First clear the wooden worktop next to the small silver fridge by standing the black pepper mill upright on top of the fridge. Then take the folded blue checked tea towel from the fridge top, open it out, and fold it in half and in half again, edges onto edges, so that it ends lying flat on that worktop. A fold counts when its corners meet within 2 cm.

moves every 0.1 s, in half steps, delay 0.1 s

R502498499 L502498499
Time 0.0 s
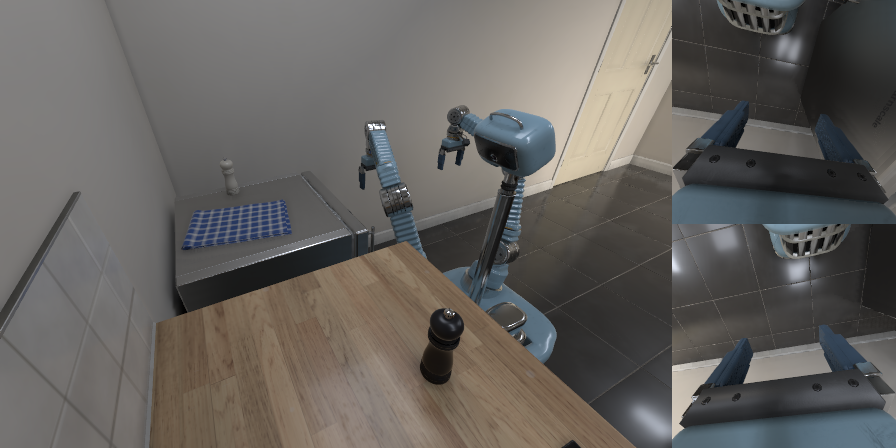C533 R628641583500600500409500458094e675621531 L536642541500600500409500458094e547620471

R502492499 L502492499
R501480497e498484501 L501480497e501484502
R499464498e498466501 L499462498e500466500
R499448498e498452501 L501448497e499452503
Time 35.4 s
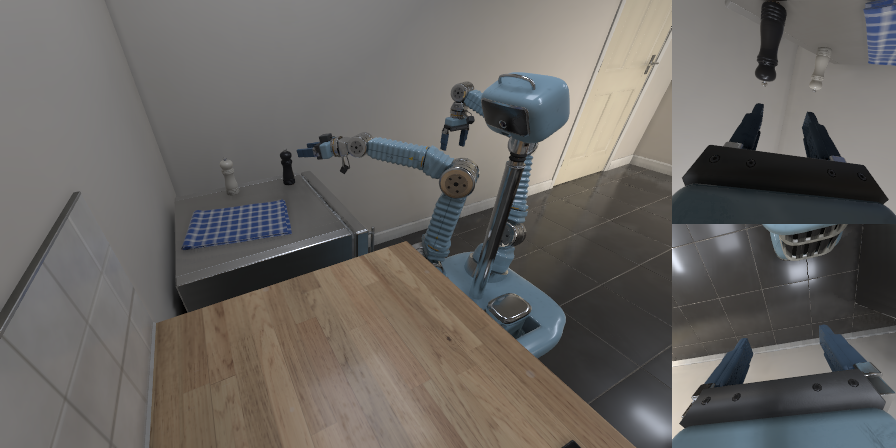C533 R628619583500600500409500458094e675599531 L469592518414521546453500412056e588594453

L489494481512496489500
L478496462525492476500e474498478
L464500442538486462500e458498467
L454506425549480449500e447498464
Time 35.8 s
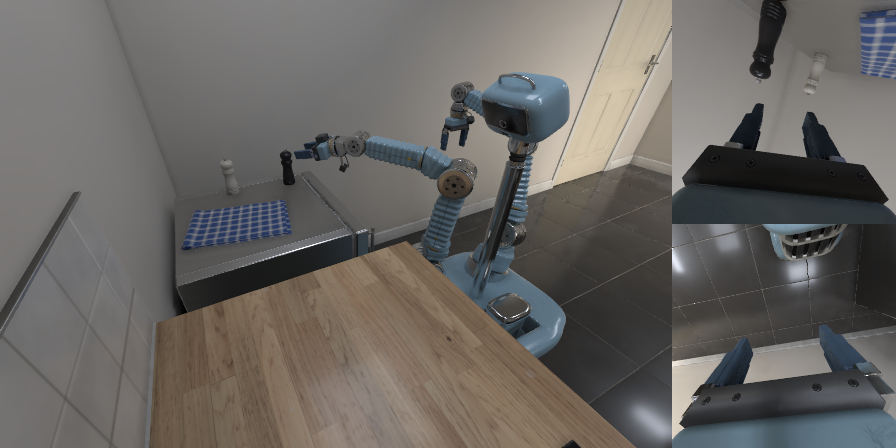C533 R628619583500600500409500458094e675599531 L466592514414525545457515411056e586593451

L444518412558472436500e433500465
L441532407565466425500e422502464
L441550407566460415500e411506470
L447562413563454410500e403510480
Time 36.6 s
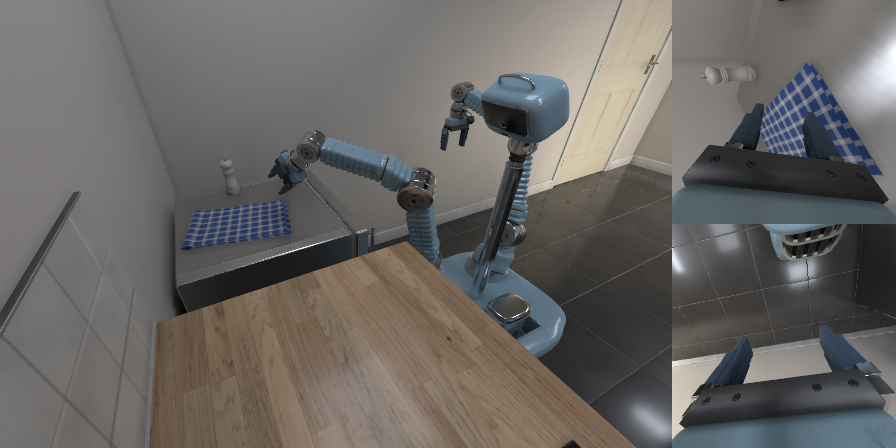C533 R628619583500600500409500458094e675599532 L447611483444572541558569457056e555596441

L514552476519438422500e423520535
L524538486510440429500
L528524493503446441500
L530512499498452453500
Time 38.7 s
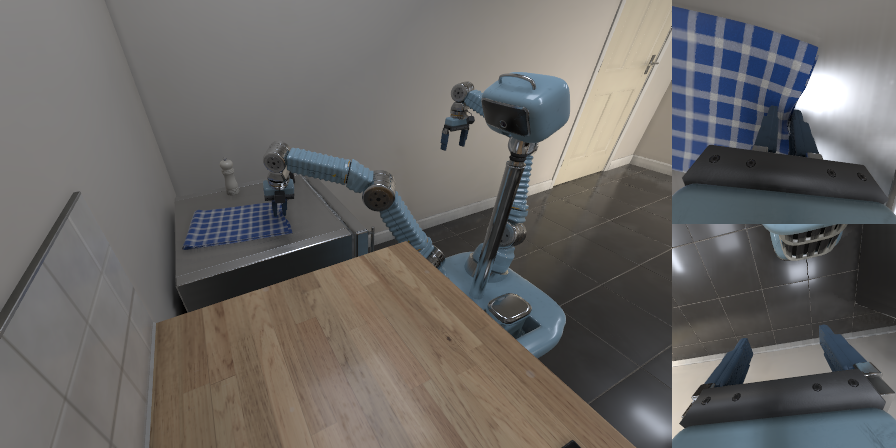C533 R628619583500600500409500458094e675598531 L447634478486597521596509525019e530604457

L474508492500500500492
L483508494500500500495
hold
hold
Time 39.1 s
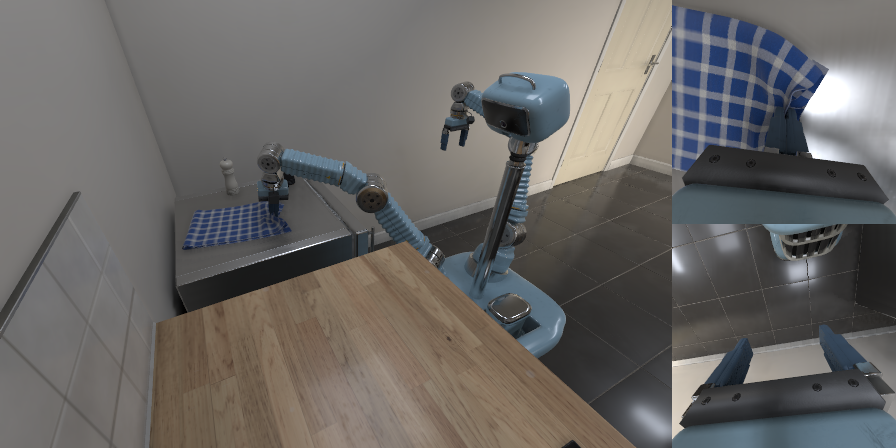C533 R628619583500600500409500458094e675598531 L443634476485597521596509525004e525607459

hold
hold
L497508499499500498490
hold
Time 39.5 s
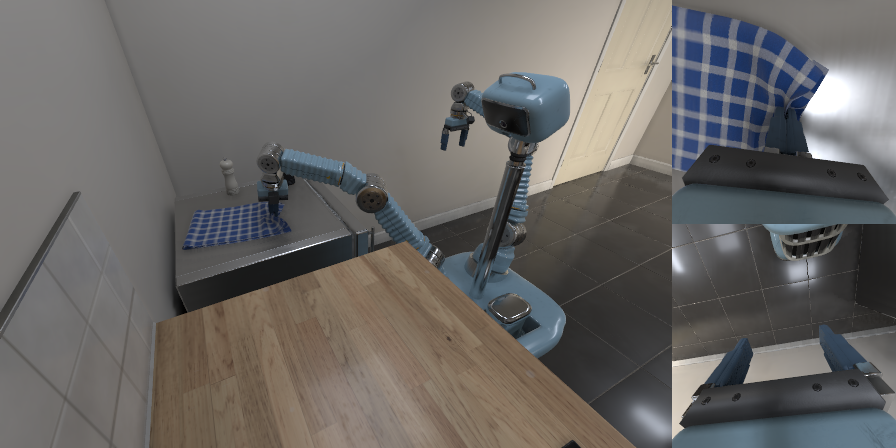C533 R628619583500600500409500458094e675599531 L443634476485596522596509525004e525607459

hold
hold
L503498501
L507486500
L515474503
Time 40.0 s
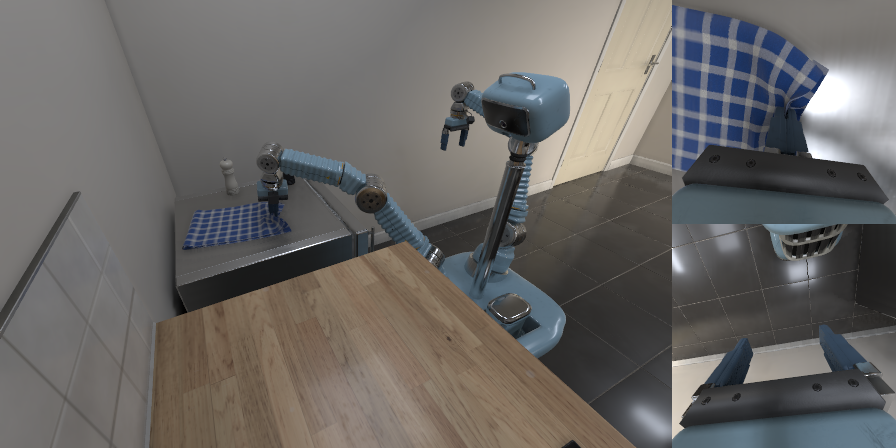C533 R628619583500600500409500458094e675599531 L443634476486597521596509525003e525607460

L524466505
L526466506
L524472505
hold
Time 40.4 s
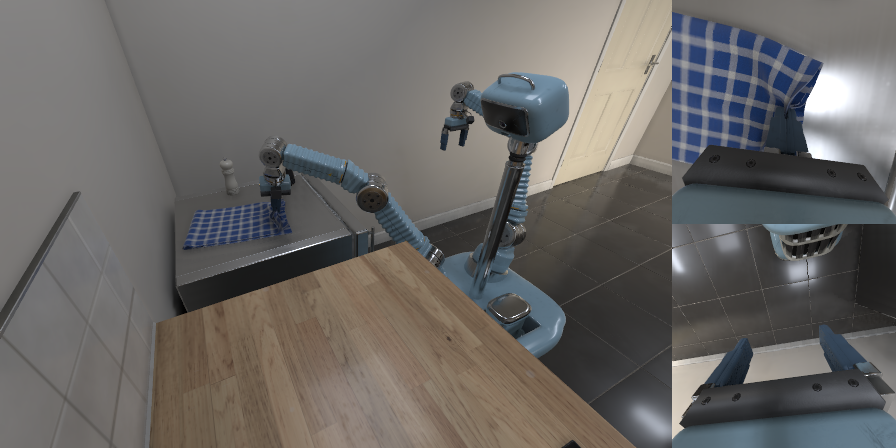C533 R628618583500600500409500458094e675599531 L446630477486597521596509525003e527606459

L507492500
hold
hold
hold
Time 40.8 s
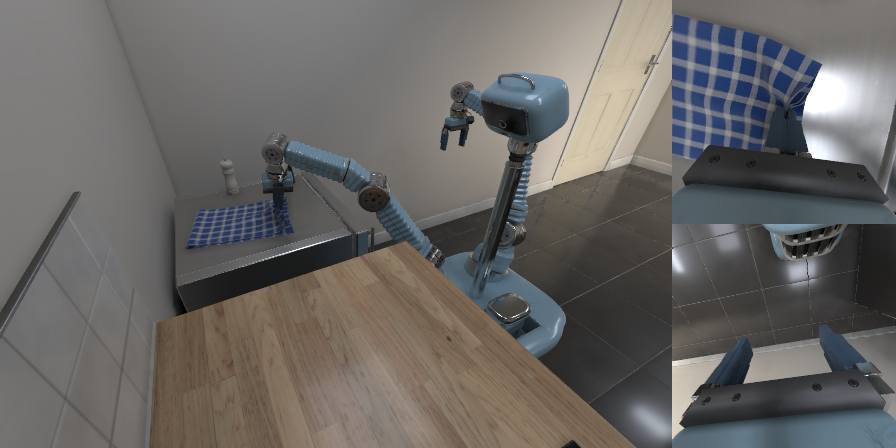C533 R628618583500600500409500458094e675599531 L448628478486597521597509525003e528606459

hold
L504494500
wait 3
L510502501
L518508503
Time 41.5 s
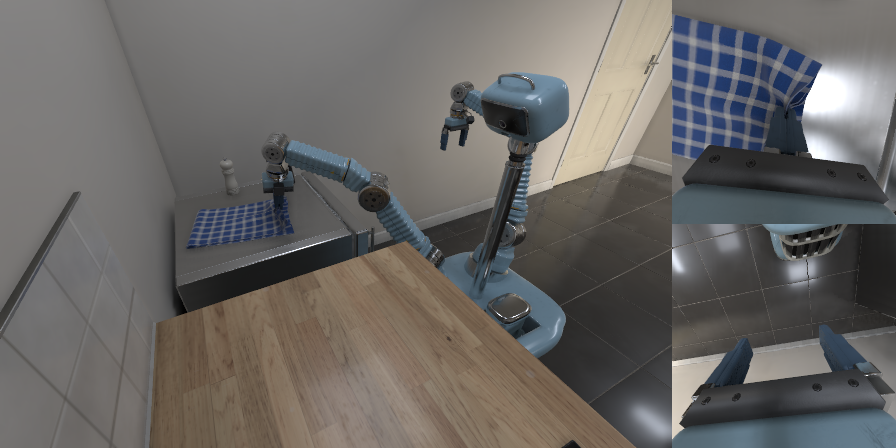C533 R628618583500600500409500458094e675599531 L448628478486597521597509525003e528605459

L527512507
L530514508
L527512507
L523510503500500500521
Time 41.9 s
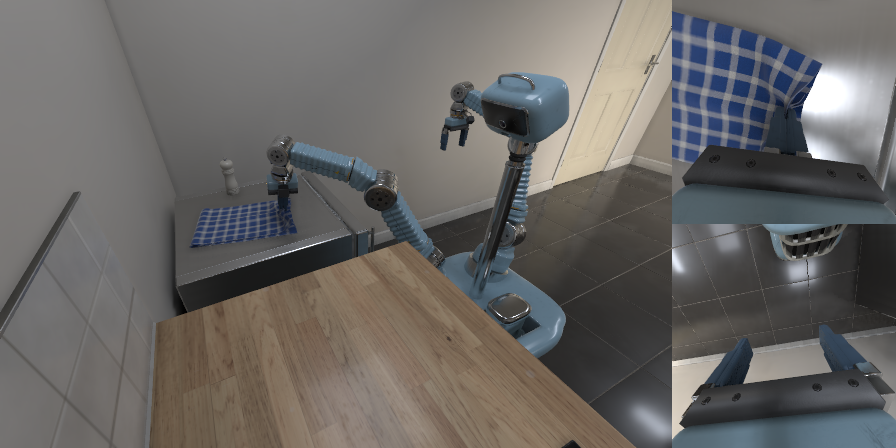C533 R628618583500600500409500458094e675599531 L452630479486597521597509525003e534602455

L514502501
L507494500500500500531
L503486501
L502480499500500500511
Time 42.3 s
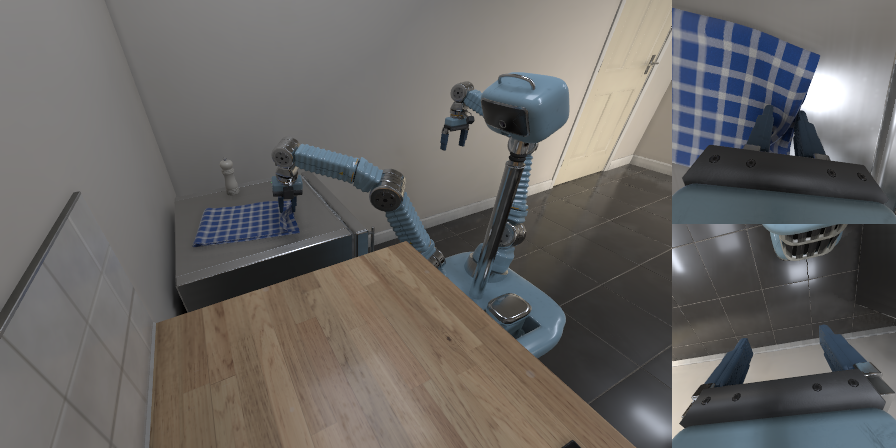C533 R628618583500600500409500458094e675599531 L454632480486597521597509525038e537601451

L501466497
L498454497497504502505
L492460493489514504500
L484476488479524508504
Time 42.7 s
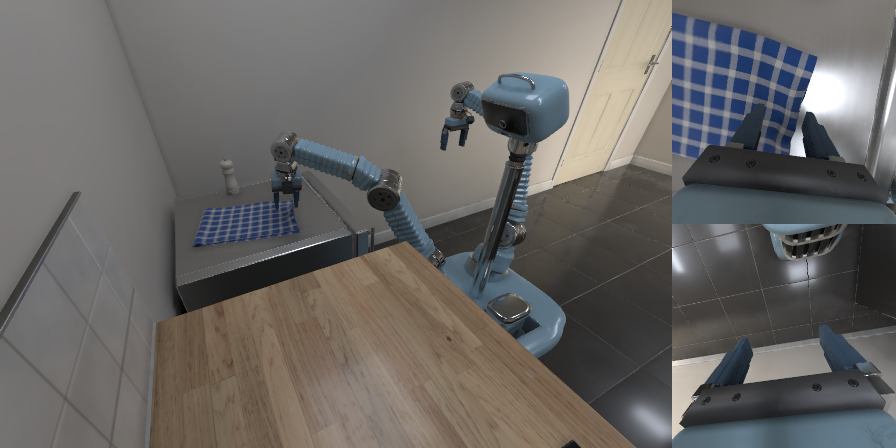C533 R628618583500600500409500458094e675599531 L454626480486597521597509524054e535602454

L478490485474530508500
L477494484472530507504
L477496484470532508500
L477496484471532510503
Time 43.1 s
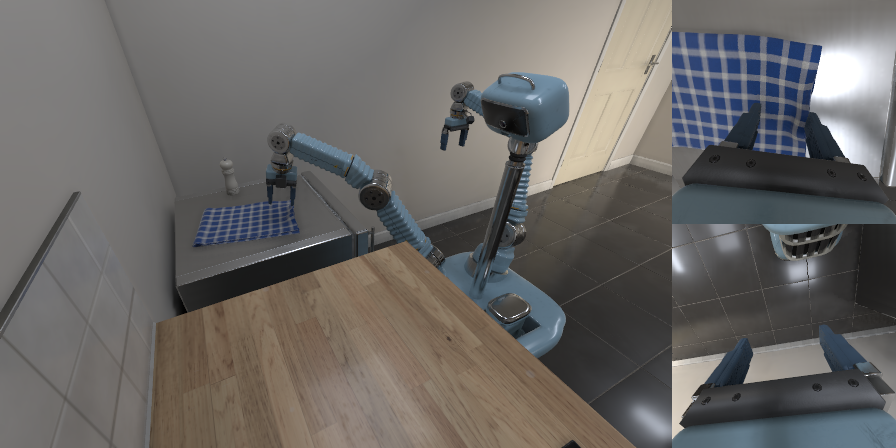C533 R628619583500600500409500458094e675599531 L450624477484598508599516505062e528605461

L475494485471532510500
L475494485471530510504
L473494486471532510500
L475494485473532509504
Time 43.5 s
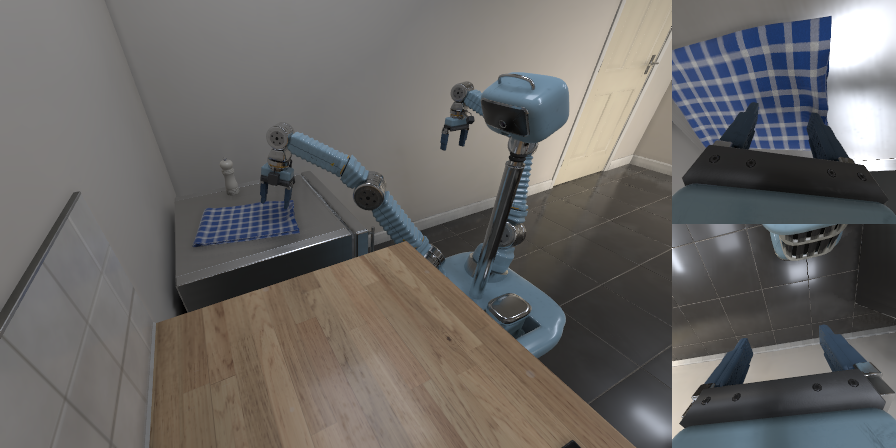C533 R628619583500600500409500458094e675599531 L445623474478597493596520480069e525608465

L475494485473532509500
L475492485471530510504
L474492487471532510500
L474492487471532510504
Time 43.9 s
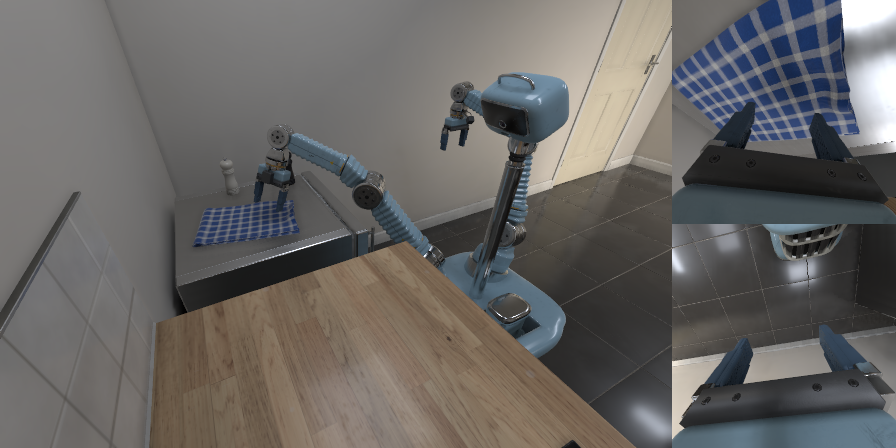C533 R628618583500600500409500458094e675599531 L440623471470593481588520456077e525608467

L474492487471532510500
L474492487471530510504
L474492487473530509500
L474492487473532509503
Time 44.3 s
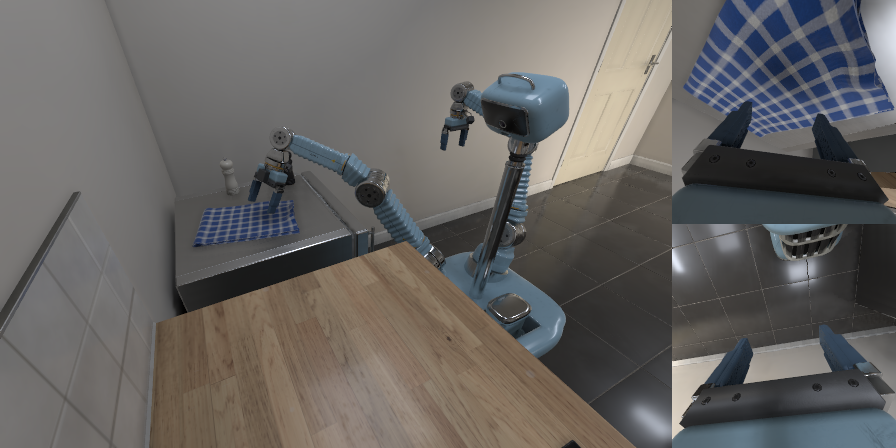C533 R628619583500600500409500458094e675599531 L434622469458585470574513433085e528606466

L474490487473530509500
L476490491474528508500
L482492492479522508500
L489494493487516505500
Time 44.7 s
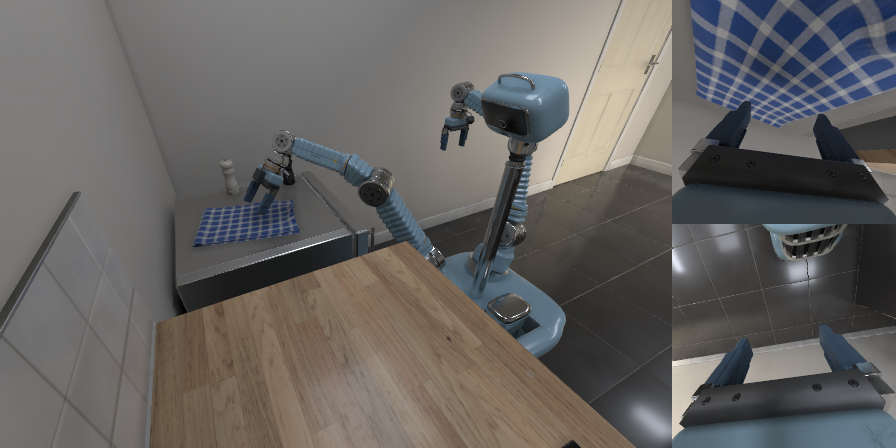C533 R628619583500600500409500458094e675599531 L429621467448578465560504420088e530604465

L495494496493510504500
L499494498
hold
hold
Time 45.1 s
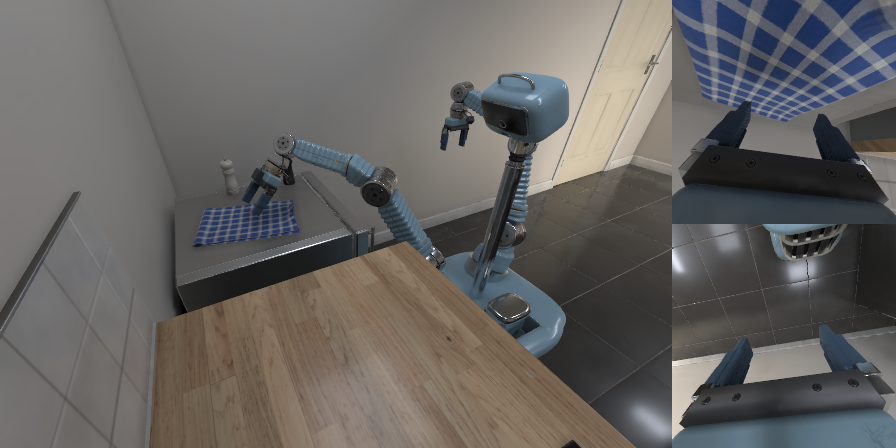C533 R628618583500600500409500458094e675599531 L427621466443574465553500415088e532603463

hold
L496510500501498497500
L486524504
L475544505502500496500
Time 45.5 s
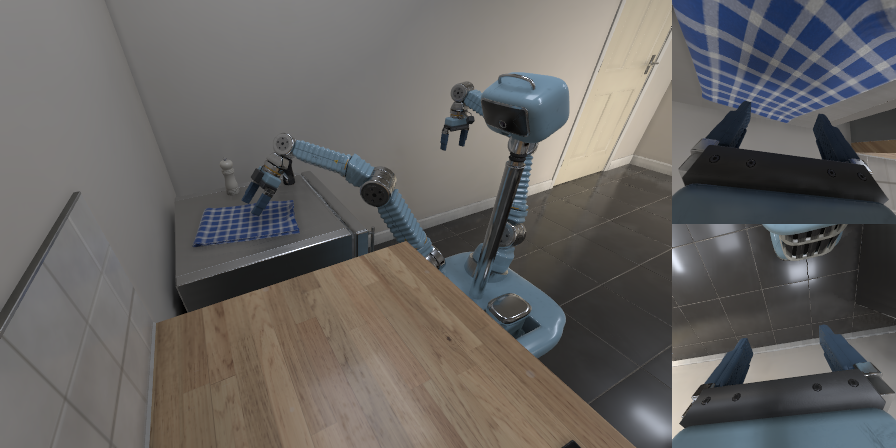C533 R628618583500600500409500458094e675599531 L426622467444575464554500416088e531604463

L475550505502500496500
L483546503
L495534503502500499500
L501516502
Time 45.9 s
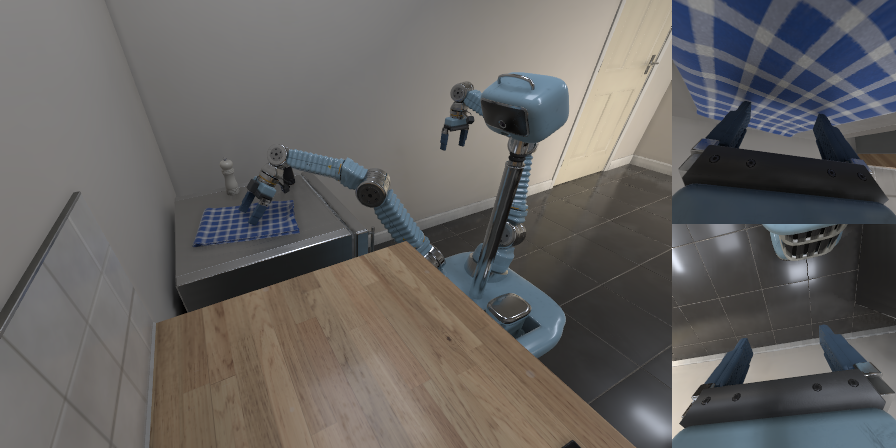C533 R628619583500600500409500458094e675599531 L422633468446577465554500416088e528606466

L504502500502502499500
L504502500502506496503
L507502500503512494503
L512502500506522487500
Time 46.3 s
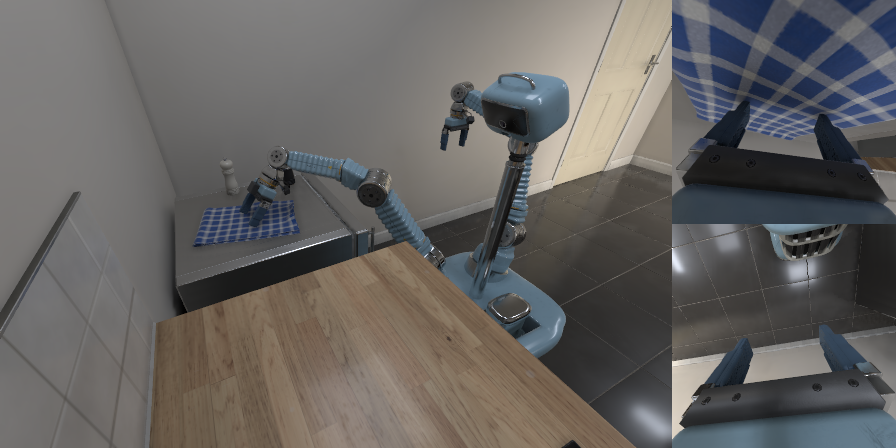C533 R628619583500600500409500458094e675598531 L422633468446577467552500415091e529605465

L517502497509528483497
L521504497508534482500
L524504498506536483500
L525502499504540484500
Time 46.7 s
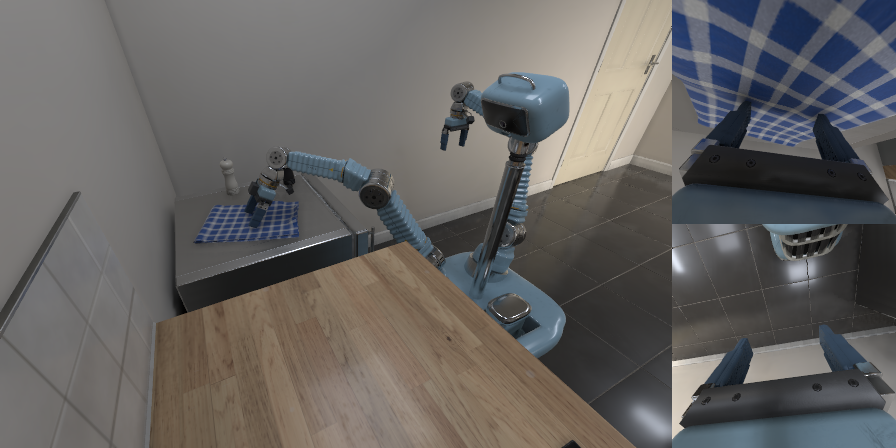C533 R628619583500600500409500458094e675599531 L425633468448583481535500406088e530604461

L525502499504540484500
L525502499503540485500
L525504499503540485503
L528502500501540486500
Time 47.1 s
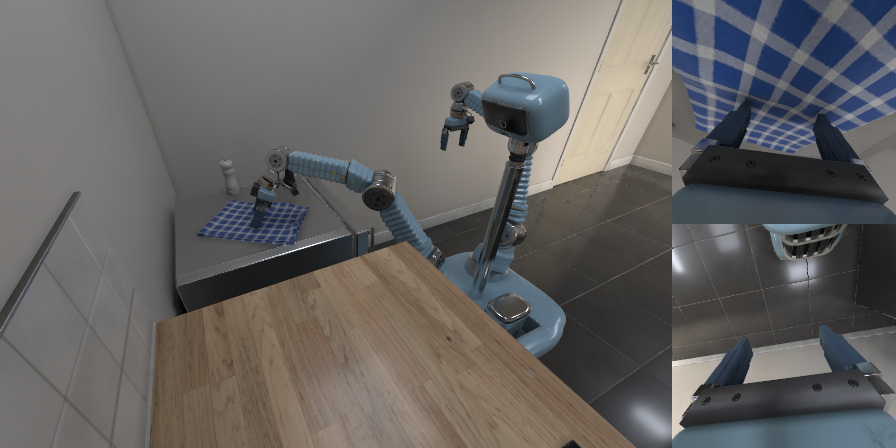C533 R628619583500600500409500458094e675599531 L429633468454588495510500401088e532603457

L528502500499542487500
L528502500499542487497
L528502500497542488500
L530502499498542489500
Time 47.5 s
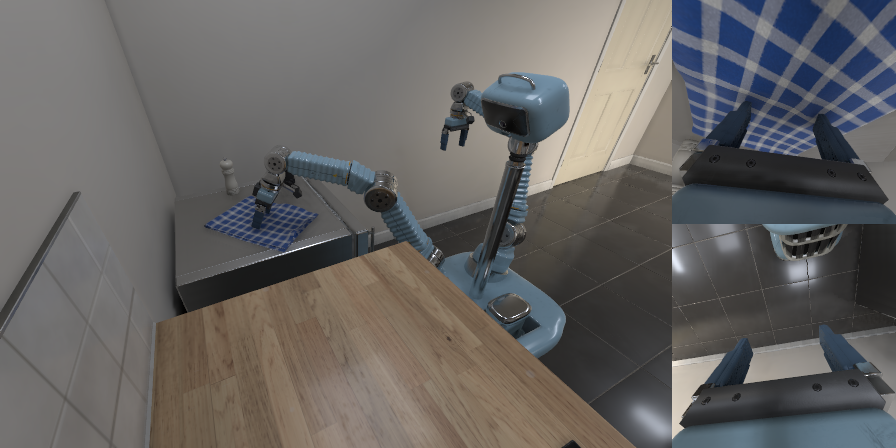C533 R628619583500600500409500458094e675599531 L434634468461592507483500401088e532603454

L531502501498542492500
L530502499498540492500
L531502501496542493500
L531502501496542493503
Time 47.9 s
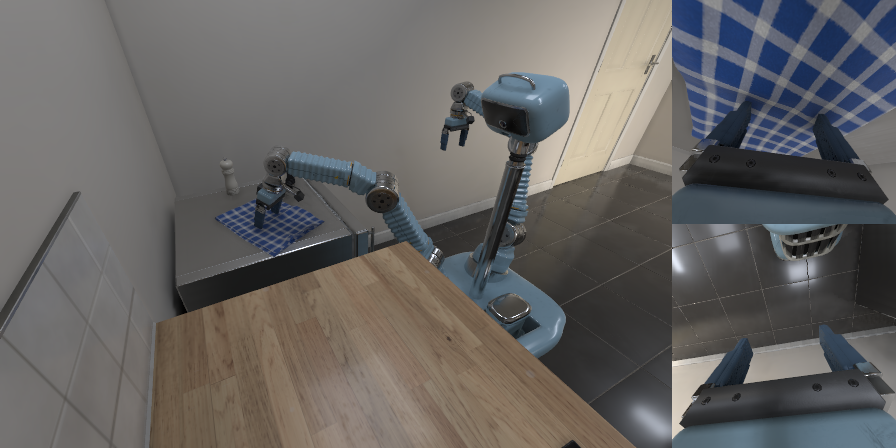C533 R628619583500600500409500458094e675599531 L439634468469594514458500409088e533603452

L532502500496542493500
L531502498496542493500
L532502500497544495497
L531502501498542497500
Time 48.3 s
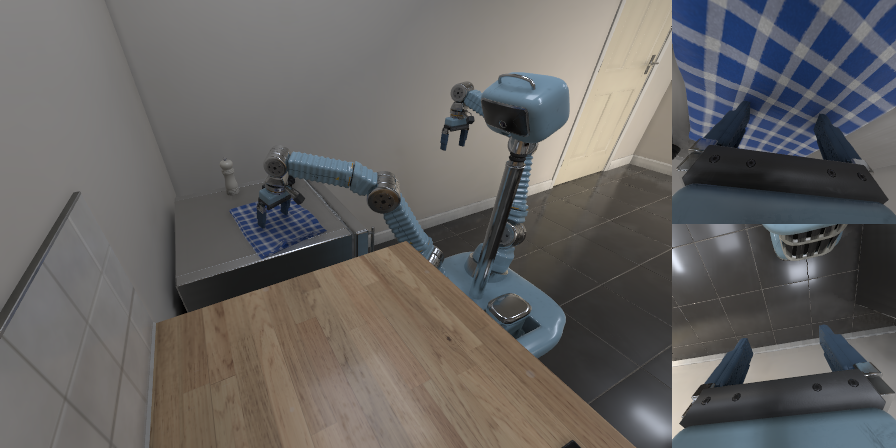C533 R628619583500600500409500458094e675599531 L444634468477595520435500424091e534602451

L528502500498538497500
L524502498496530498500
L518502499497522499500
L512502500499512498500
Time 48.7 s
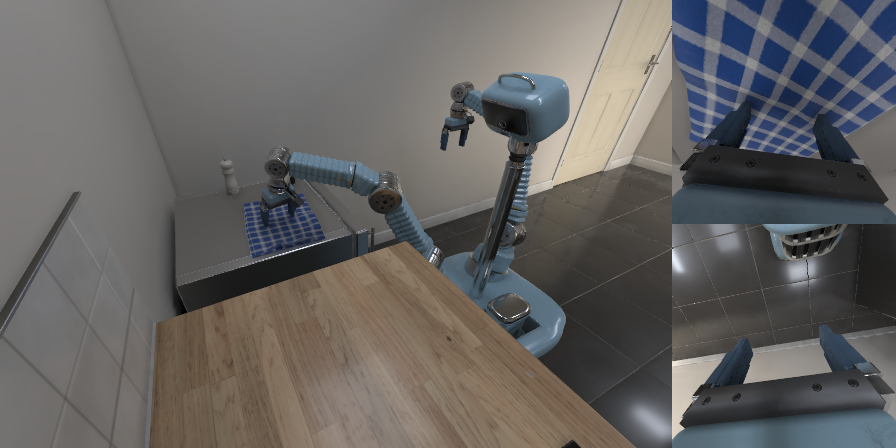C533 R628619583500600500409500458094e675599531 L449634468483596523420500441088e535602450

L506498499499504498503
L502482499
L503464501
L500464504501496502497
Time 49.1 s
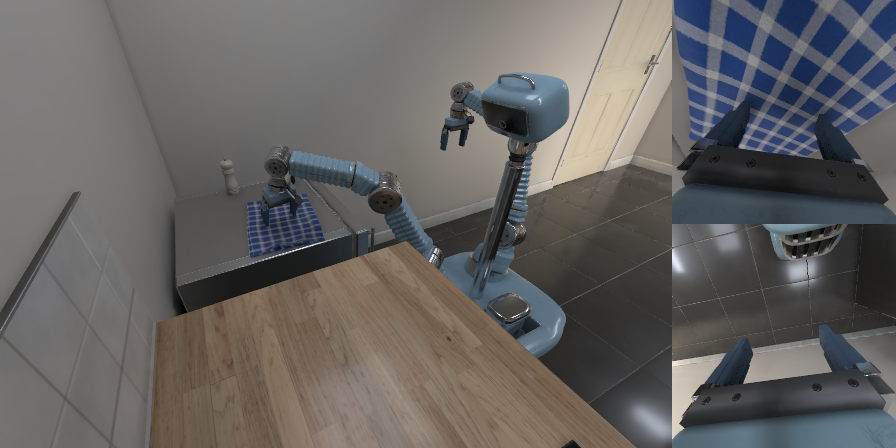C533 R628619583500600500409500458094e675599531 L450633468484596523418500443090e535602450

L499476510502488503496
L497488518503478505500
L495488524502470508497
L494486526503464510500
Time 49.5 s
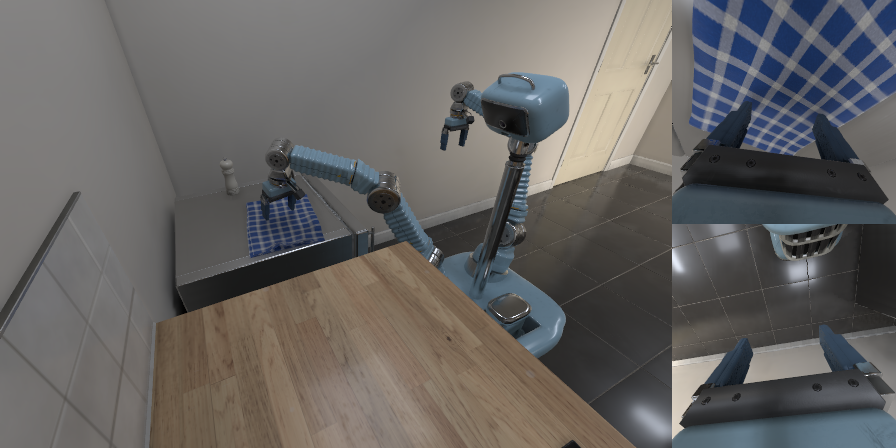C533 R628618583500600500409500458094e675599531 L449629471480596522424499435083e534602451

L494486529503462510497
L492488530503460510500
L493486532503460510497
L494486529503462510500
